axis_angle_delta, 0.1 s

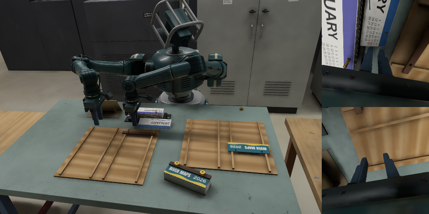R 468 -295 95, 2 0 -100, 100 3 2, 36. L 362 -162 19, 0 -1 -100, 100 0 0, 13. Base. Camera 1318 209 696, -84 -21 -51, -20 98 -7

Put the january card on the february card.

right position: 0.0 0.0 0.0
left position: 0.0 0.0 -0.3
